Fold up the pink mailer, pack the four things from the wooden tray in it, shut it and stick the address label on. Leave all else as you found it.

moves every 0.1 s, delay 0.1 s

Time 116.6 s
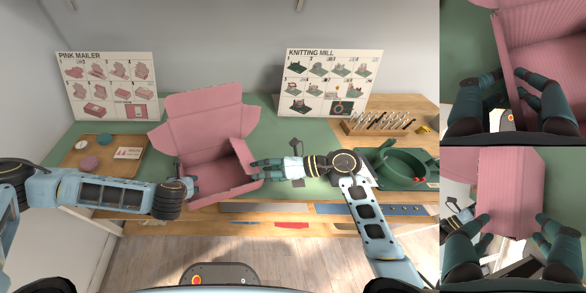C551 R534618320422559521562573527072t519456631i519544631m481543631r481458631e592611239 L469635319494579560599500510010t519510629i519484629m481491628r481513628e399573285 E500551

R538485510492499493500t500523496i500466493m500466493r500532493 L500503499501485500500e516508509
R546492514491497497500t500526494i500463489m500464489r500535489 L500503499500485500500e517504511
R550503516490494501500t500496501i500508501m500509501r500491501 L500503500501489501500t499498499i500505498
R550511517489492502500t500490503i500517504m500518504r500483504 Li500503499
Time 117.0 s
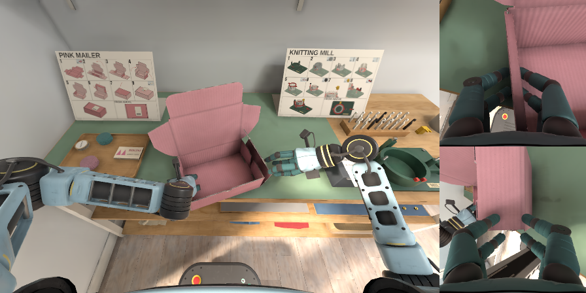C551 R547614324425565514566571522014t519481627i519511625m481511625r481489625e599606247 L469635319485580559596498527006t519512629i519489629m481492627r481514628e403574288 E500551

R546520516489490501500m500522506e516479529 Lm500501500
R541526514490489499500t500499501i500507502m500507502r500493502e515477530 L499503500500498502500t500497499
R534526511491489498500e513477530
R527522509492489498500t500505500i500496500m500496500r500503500e509478529
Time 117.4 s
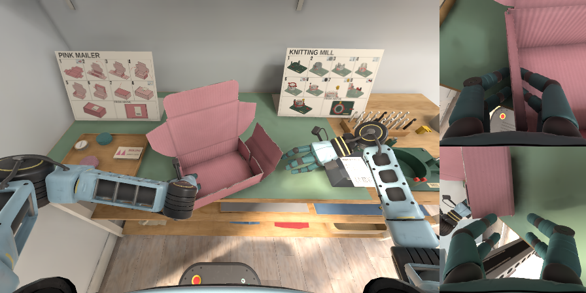C551 R563621329424564496562575520046t519468631i519531631m481531631r481469631e603599257 L469635319483579558596499530006t518511629i519489629m481491628r481514628e404574288 E500551

R520514507494489498500t500506498i500490498m500490498r500510498e506479527 Lm500502499
R515508505496490498500t500503500i500497500m500497500r500503500e504481524
R509503503498493498500t500507498i500490498m500490498r500510498e503486516
Rt500499501i500502501m500502501r500498501e501493508
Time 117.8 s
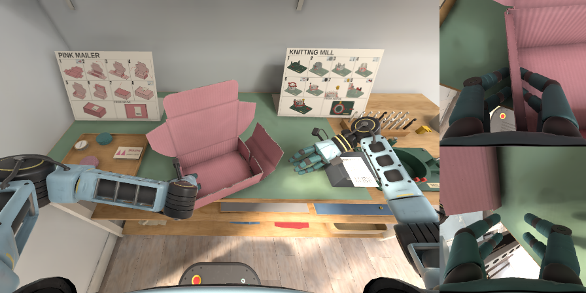C551 R570626331426565482561576523035t519474631i519525630m481525630r481475630e605592265 L469635319483579558595499530006t519511629i519489629m481492628r481514628e404574288 E500551

hold
Ri500505501m500505501
hold
hold
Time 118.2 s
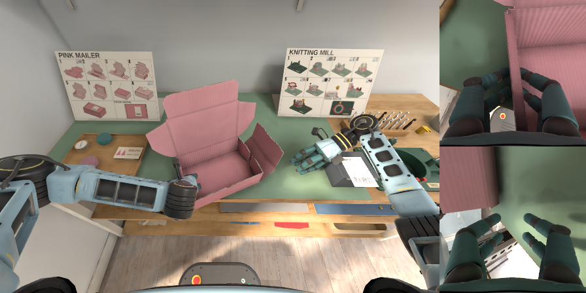C551 R570627331427565480561576524038t519473631i519527631m481527631r481473631e605592266 L469635319483579558595499530006t519511629i519489629m481492628r481514628e404574288 E500551

Rr500499500
hold
R500499499
hold
hold
R499500499
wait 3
Rt500491500i500509500m500509500r500491500 L498501500t500491496i499513494m499511495r499486494e503498503
R499499501 L498499502t500483491i499525486m499522487r499474486e504493506
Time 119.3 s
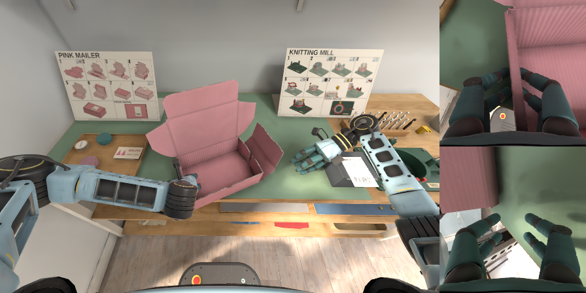C551 R570627331427565480561576524040t519472631i519528631m481528631r481472631e605592266 L469635319483579558595499530006t519511629i519489629m481492627r481514628e404574288 E500551

R498496507502503501500e502497502 L499499513500502501500t500480488i499528482m499525483r499470482e502485508
R496493514503507503500e503495503 L500499526501506501500t500481489m499524484
R495490519504509504500e501495504 L500498535501509501500
R494490522505510505500 L500499538500510501500
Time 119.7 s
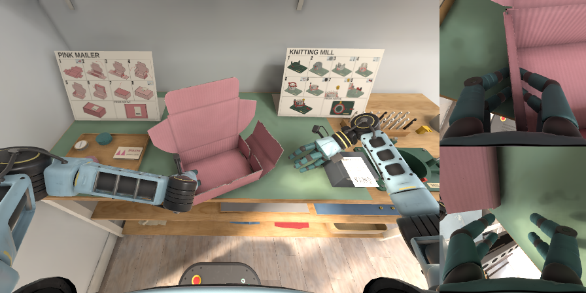C551 R570625335424564486560577522055t519464631i519535631m481535631r481465631e606590266 L469635326486579559597499524003t519510628i519490628m481494627r481513628e404569290 E500551

R493490523505510505500 L500499539500511501500
R493490523505511505500 L500499540501511501500r499471482
R494490522505511505500 L499499540501511501500
R494490522505510505500 L500499540501510501500
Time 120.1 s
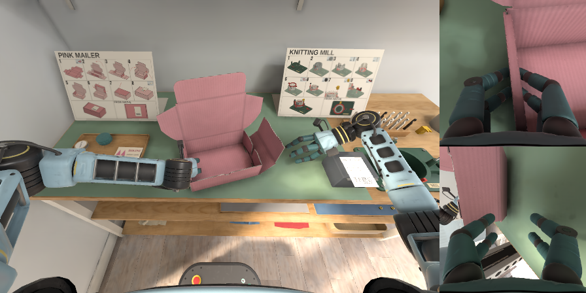C551 R567621344420560499558579519055t519464631i519535631m481535631r481464631e604591268 L469635340493579560599500511003t519510628i519490628m481494627r481513628e403566290 E500551

R494490522505510504500 L500499540501510500500
R493491521505510504500 L500499538501510500500
R489494515505507505500 L499501526501507501500
R484497508504503505500 L499503513
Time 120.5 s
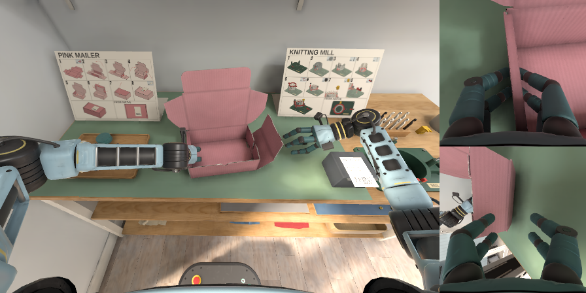C551 R565619351417555511556581517055t519464631i519535631m481535631r481464631e603592269 L470635352500580560600499500003t519510628i519490628m481494627r481513628e403564291 E500551

R487499502503501504500 L499503503
hold
R497500499
hold
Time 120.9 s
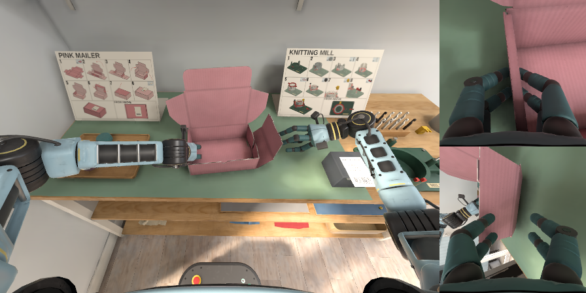C551 R562618352415552513553582519055t519464631i519535631m481535631r481464631e601593269 L470635354501579561600499499003t519510628i519490628m481494627r481513628e403565291 E500551

L499503500501500501500
hold
hold
R502502515500494500500
R503503530500487500500
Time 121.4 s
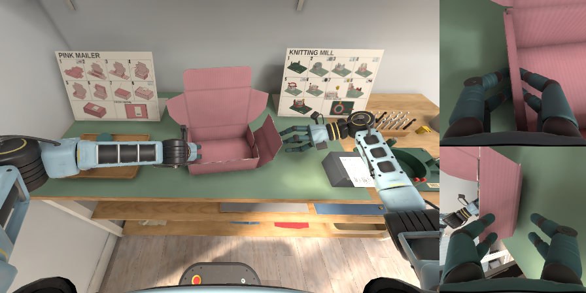C551 R562619354415551512553583520055t519464631i519535631m481535631r481464631e600592271 L470635354501579561600499499003t519510628i519490628m481494627r481513628e403565292 E500551

R499501534500487500500
R492499526t500499500i500501500m500501500r500499500
R484496514
R477495505502499500500t500498500i500502500m500502500r500498500 Li499527483m499523485r499471482
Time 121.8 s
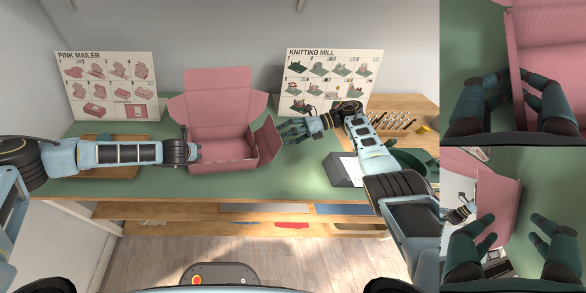C551 R560619363414551502549583526056t519464631i519536631m481536631r481464631e591582287 L470635353501579561600499499003t519510628i519490628m481494627r481513628e403564291 E500551

R468493500503500500500i500502500m500502500r500498500
R460491498505501499500t500497500i500504500m500504500r500496500
R455493498506502496500t500497500
R454496498507503492500t500496500i500504500m500503500r500497500
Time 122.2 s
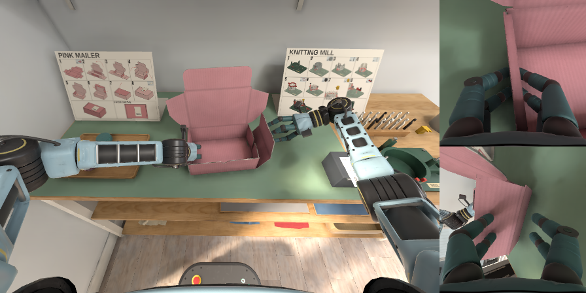C551 R548617363415552505551581529062t519461631i519539631m481539631r481461631e590588284 L470635354501579561600499499003t519510628i519490628m481494627r481513628e403564291 E500551

R456502498507504488500t500495500i500505500m500505500r500494500e496516489
R459507498508505486500i500504500m500504500
R470507498506504489500t500498500r500495500
hold
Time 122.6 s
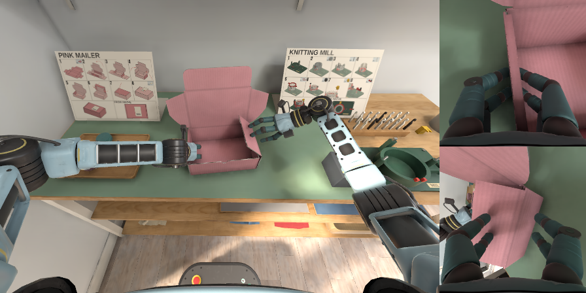C551 R534619363424564514564569533070t519457631i519543631m481543631r481456631e589593281 L470635354501579561600499499003t519510628i519490628m481494627r481513628e404564291 E500551

hold
Lt501482490i499527483m499523485r499471482
Li499527482m499523485r499471481
Rr500500501 Li499527482m499523485r499471481
R496502499501501497500t500499500i500501500m500502500r500499501 Li499527482m499523485r499471481
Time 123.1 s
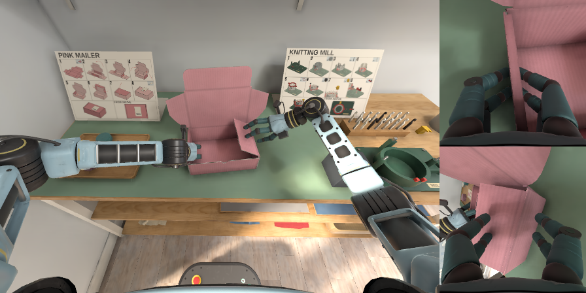C551 R533619363425565515565568533070t519457631i519543631m481543631r481455631e589593280 L470635354501579561600499499003t519510628i519490628m481494627r481513628e403564291 E500551

R489506500504504489500 Li499527483m499523485r499471481
R484509500506507482500t500501500i500498500m500498500r500501500 Li499527483m499523485r499471481
R485510499507509480500t500509499i500486499m500486499r500514499 Li499527483m499523485r499471481
R489509497507509481500t500519498i500471496m500471496r500529496 Li499527483m499523485r499471481
